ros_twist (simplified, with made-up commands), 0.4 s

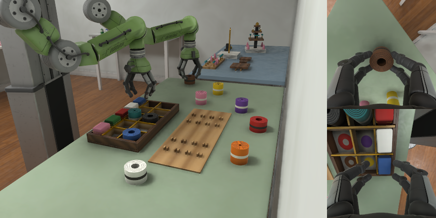R 268 62 74, 1 0 -100, -97 26 0, 52, tips 18 -34 147, 18 34 147, -18 34 146, -18 -33 147. L 442 434 46, 0 0 -100, 87 50 0, 40, tips 19 28 146, 18 -28 146, -18 -28 146, -18 28 146. Base. Camera 535 -979 439, -15 91 -38, 99 15 -3

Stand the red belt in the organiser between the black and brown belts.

right_twist: {linear: {x: 0.159, y: -0.115, z: 0.011}, angular: {x: 0.01, y: 0.01, z: -0.13}}
right_gripper: {position: 0.055}
right_thumb: {thumb_x: 0.000, thumb_y: 0.000, thumb_z: 0.000}
right_index: {index_x: 0.000, index_y: 0.000, index_z: 0.000}
right_middle: {middle_x: 0.000, middle_y: 0.000, middle_z: 0.000}
right_ring: {ring_x: 0.000, ring_y: 0.000, ring_z: 0.000}
left_twist: {linear: {x: -0.028, y: -0.115, z: 0.127}, angular: {x: 0.00, y: 0.00, z: -0.26}}
left_gripper: {position: 0.025}
left_thumb: {thumb_x: 0.000, thumb_y: 0.000, thumb_z: 0.000}
left_index: {index_x: 0.000, index_y: 0.000, index_z: 0.000}
left_middle: {middle_x: 0.000, middle_y: 0.000, middle_z: 0.000}
left_ring: {ring_x: 0.000, ring_y: 0.002, ring_z: 0.001}
cmd_vel: {linear: {x: 0.000, y: 0.000}, angular: {z: 0.000}}
